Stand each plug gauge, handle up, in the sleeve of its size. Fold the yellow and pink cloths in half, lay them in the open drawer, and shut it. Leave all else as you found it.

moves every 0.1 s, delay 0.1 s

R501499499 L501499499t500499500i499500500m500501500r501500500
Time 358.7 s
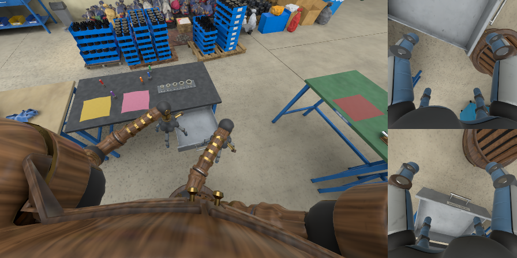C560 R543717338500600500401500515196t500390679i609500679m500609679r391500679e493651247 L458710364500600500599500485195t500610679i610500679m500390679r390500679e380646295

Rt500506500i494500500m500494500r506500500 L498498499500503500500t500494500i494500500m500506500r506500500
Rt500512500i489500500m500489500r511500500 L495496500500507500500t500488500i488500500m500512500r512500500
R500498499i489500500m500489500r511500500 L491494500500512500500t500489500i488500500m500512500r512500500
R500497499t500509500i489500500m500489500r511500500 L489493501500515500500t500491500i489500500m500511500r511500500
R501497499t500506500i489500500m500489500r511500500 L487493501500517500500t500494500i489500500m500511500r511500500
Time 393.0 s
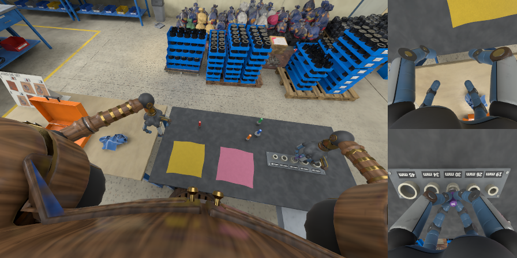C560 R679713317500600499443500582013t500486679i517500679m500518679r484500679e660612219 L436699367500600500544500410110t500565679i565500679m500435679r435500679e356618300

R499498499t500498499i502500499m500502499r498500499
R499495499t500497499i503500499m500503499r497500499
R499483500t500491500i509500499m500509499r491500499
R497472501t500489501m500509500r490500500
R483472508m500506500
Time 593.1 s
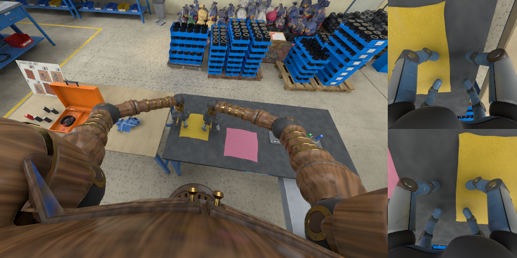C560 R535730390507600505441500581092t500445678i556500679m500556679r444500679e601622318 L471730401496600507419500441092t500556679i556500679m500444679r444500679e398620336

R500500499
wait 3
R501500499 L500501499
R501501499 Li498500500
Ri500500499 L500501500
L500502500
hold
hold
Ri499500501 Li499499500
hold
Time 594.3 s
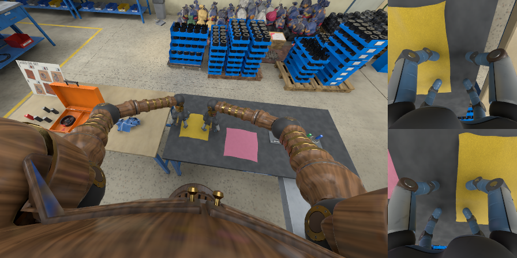C560 R535730390507600505441500581092t500445678i556500678m500556679r444500679e601623318 L472730401496600506419500441092t500556679i556500679m500444679r444500679e398620337

Li499499501
Ri500499501
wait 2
R500501501t500504500i495500500m500495500r505500499 L500502501t500495500i495499500m500505500r505500500
R499501502t500510500i490500500m500490500r511500500 L502502502t500490500i490500500m500510500r510500500
R499502503t500511500i488501500m500488500r512500500 L503502503t500489500i488499500m500512500r512500500
R499502504t500511500i488501500m500488500r512500500 L503502504t500489500i500498500m500512500r512500500
R499502504t500511500i501502500m500488500r512500500 L502502504t500489500m500512500r512500500
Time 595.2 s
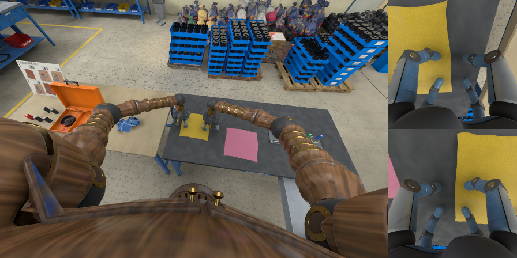C560 R535730391506600504441500581076t500453679i552498679m500548679r452500679e600623319 L473730402496600506419500441076t500547679i552503679m500452679r452500679e399620338

R498501504t500501500i497502499m500498499r503500499 L503502503t500499500i496497500m500501500r502500500
R499501504t500505498i488503497m500492497r509500497 L504502502t500496498i485496498m500507497r507500497
R498501503t500503500i494504500m500497500r504500500 L504502502t500491496i476495495m500514494r514500494
R498501502t500503501i491503501m500498501r503500501 L503502503t500485495i473495493m500520492r520500492
R498500502t500502502i493501502m500499502r501500502 L503500502t500489496
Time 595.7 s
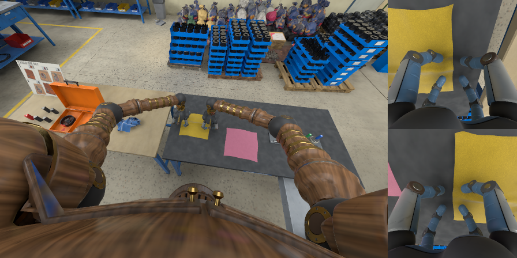C560 R534731393507600504441501581055t500462677i541499677m500536677r464500677e597622320 L474731403496600506419500441053t500537677i542502677m500464676r465500676e401621338

R498500503t500502501i498502502m500498501 L504499501t500493497i489500496m500510496r510500496
R499501503t500502500i496503501r501500500 L504499502t500507505i509500506m500489507r488500507
R499501503t500505498i495503498m500494498r506500498 L504500502t500508505i509500506m500489507r489500507
R499501503t500500499i497504500m500499500r501500500 L503500502t500502502i501500502m500498503r498500503
R499501502i498503500 L502499501t500503502i504500503m500494503r494500503
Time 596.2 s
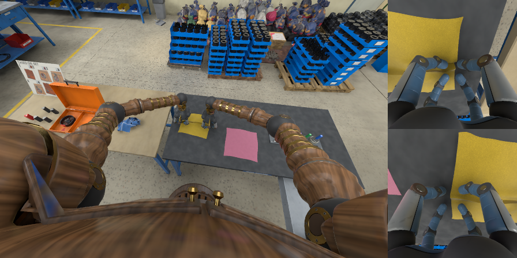C560 R532731395507600504441501581049t500466679i536498679m500534679r466500679e595622321 L476731405495600507419500441041t500532677i531500676m500471676r471500676e404621339

Rt500498501m500502501 Li505499503
Ri500503501
Rr499500500 Li506499503
Ri501504502 Li506499503m500499500
Li507499503
Rt500503500i499503501m500497500r503500500 Lt500496500i502499503m500503500r504500500
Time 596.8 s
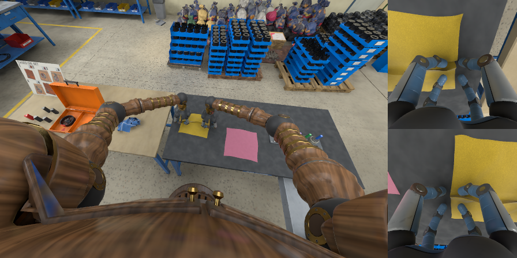C560 R532731395507600505441500581049t500465679i533498678m500534679r466500679e594622321 L476731405495600507419500441050t500535679i531500678m500465679r466500679e404621339

R499501500t500505500i495502500m500495500r505500500 L502501498t500494500i498500502m500505500r506500500
R498501500t500505500m500495500r505500500 L503501498i498500501m500505500
R498501500t500505500i495501500m500494500r506500500 L503501499t500494500i497499501m500506500r506500500
R498501500t500505500i495501500m500494500r506500500 L503501499t500494500i497499501m500506500r506500500
R498501500t500505500m500494500r506500500 L503501499t500494500i497498501m500506500r506500500
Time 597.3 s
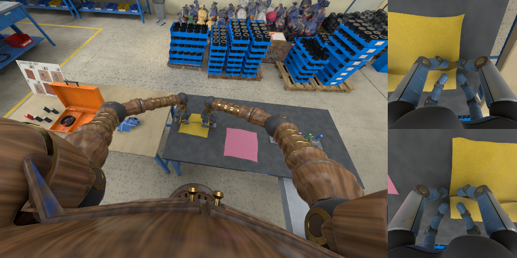C560 R531731396507600505441500581038t500471679i529498679m500528679r471500679e594622322 L477731405496600507419500441037t500527679i527502678m500471679r472500679e405621339

R498501500t500505500i496502501m500494500r506500500 L503501499t500494500i496498501m500506500r507500500
R498501500t500505500i496502501m500494500r506500500 L503502499t500494499i496497500m500506499r507500499
R498501499t500505500i496503501m500494500r506500500 L503502499t500494499i496497500m500506499r507500499
R498501499t500505499i495503500m500494499r506500499 L503502499t500494500i496496501m500506500r507500500
R498501500t500506499i495503500m500493499r506500499 L503501499m500505500r505500500
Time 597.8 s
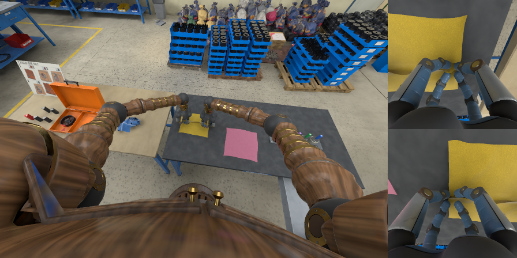C560 R530731396507600505441500581022t500479679i522497679m500520680r480500679e592622322 L478731405495600507419500441019t500518679i520504678m500480679r482500679e406621340

R498501500i495502500m500493499r506500499 L503501500t500495500i497496501m500505500r506500500
R497501500t500505500i495502500r505500500 L503502499t500494499i496496500m500506499r507500499
Rt500505500i495502500m500494500r505500500 L504502499t500493499i496497500m500506499
R498502499t500505500i499502500m501494500r505500500 Lt500492499i495499500m500507499r507499499
Rt500505500m501494500r506500500 Lt500497498i495499500m500503499r508499500
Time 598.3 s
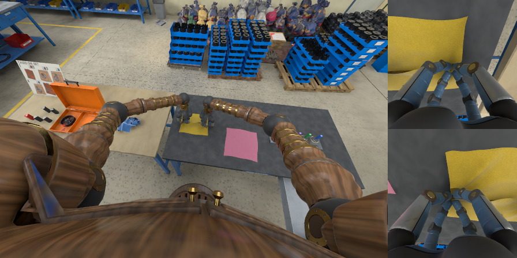C560 R529731396507600505441500581009t500485679i518497680m499513680r487500680e591622323 L479731405495600507419500441012t500515681i516501679m499483681r489501680e407621340

Rt500501499m501492499r507500499 L503503498i494499499r508499501
R498503498t500504498i494503497m501493496r506500497 Li493499499r509499499
Rt500510494i485502493m501485491r514499491 L501503499500500500500t500492497i494498497m501510496r509499494
R500502497t500516492i479502489m501479486r521500486 Lt500486494i487498492m501517491r515499488
Rt500517491i478501488m501476485r524500485 Lt500482490i480498486m501523486r523500482
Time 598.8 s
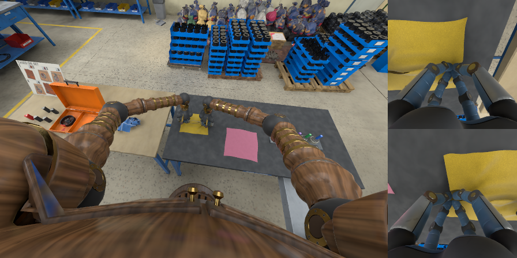C560 R528731396507600505442500581004t500486679i515499678m499510680r488500680e591622322 L480731405495600507419500441007t500513680i512502680m499486680r493499682e407621340

Rt500516491 L500502499t500483490i480498486m501523485
Ri480501488 Lm501523486
hold
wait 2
R500491497 L501491498
R499478497e506490505 L501479498e495490505
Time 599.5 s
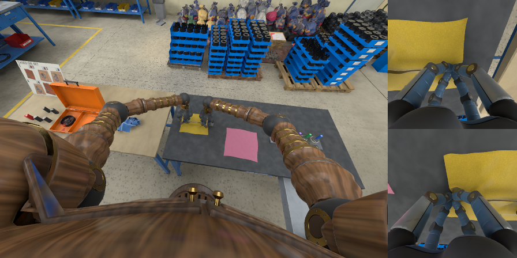C560 R528730396507600505442500581003t500488679i514499678m499510680r489501680e591622322 L480730404495600507419500441004t500511679i511502678m499486679r493499680e407621340

R500463499499500502500e512484506 L500464499499500498500i481498488e490483506
R501454499498500504500e517483504 L500453499497500496500e486481505
R502449499498500506500e519482502 L498448499496500495500e485481504
R502450499498500506500e518483501 L498450499496500495500e487482504
R502469499498500504500 L499469500497500497500
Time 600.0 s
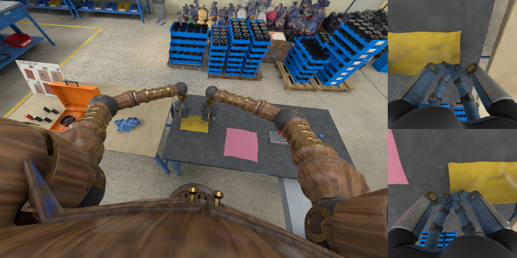C560 R528708396501600504442497581003t500488679i514499678m499510680r489501680e601615323 L480708404501600504419503441004t500511679i511501678m500486679r493499679e398613341

R501490499
L501499500
hold
hold
hold
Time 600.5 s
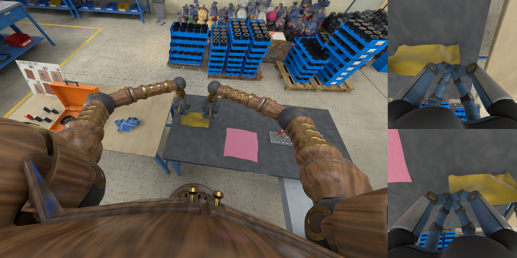C560 R528703396499600502442497581003t500488679i514498678m500510680r489501680e604612323 L480703404503600501419503441005t500511679i511501678m500486679r493499679e396609341

hold
hold
hold
R501484500499500502500 L500483499499500499500
R502471500499499504500 L500470498498500498500
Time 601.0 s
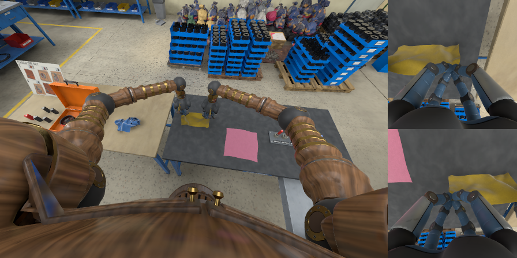C560 R528702395498600502442498581003t500488679i513498678m500510680r489501680e604612323 L480702404503600501419503441005t500511679i511501678m500486679r493499679e396609341

R502477499 L500478498499500498500
L501493498
hold
hold
hold
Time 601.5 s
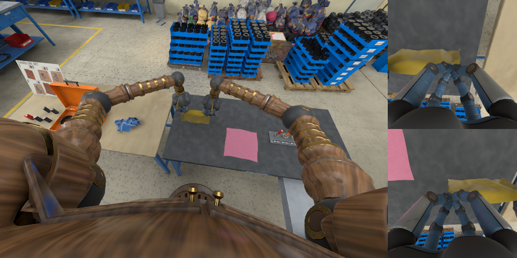C560 R529695396495600501441496581003t500488679i513498678m500510680r489501680e607610323 L480695404505600500419504441005t500511679i511501678m500486679r493499679e393607342

L501499498
L501498497
L501498497
L501499498
R501499499
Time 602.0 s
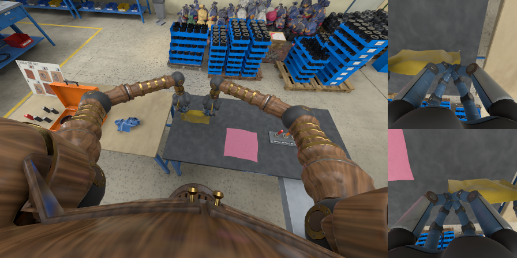C560 R528695396495600501441496581003t500488679i513498678m500510680r489501680e607610323 L480695403505600500419504441005t500511679i511501678m500486679r493499679e393607342

hold
hold
hold
hold
Li481499488
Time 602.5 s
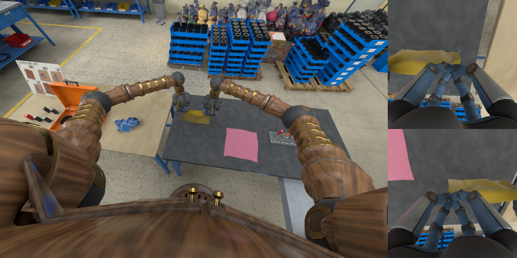C560 R529695396495600501441496581003t500488679i512497677m500510680r489501680e607610323 L480695403505600500419504441005t500511679i511501678m500486679r493499679e394607341

hold
hold
hold
hold
hold
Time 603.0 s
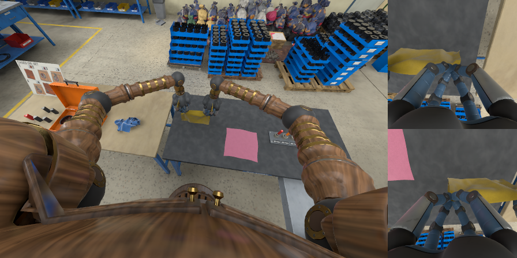C560 R529695396495600501441496581003t500488679i512497677m500510680r489501680e607610323 L480695403505600500419504441005t500511679i511501678m500486679r493499679e394607341

hold
hold
hold
hold
hold
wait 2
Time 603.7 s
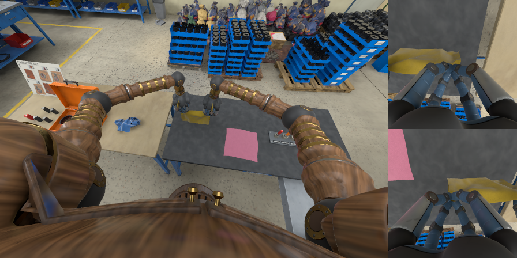C560 R529695396495600501441496581002t500488679i512496677m500510680r489501680e607610323 L480695403505600500419504441005t500511679i511501678m500486679r493499679e394607341

hold
hold
hold
hold
hold
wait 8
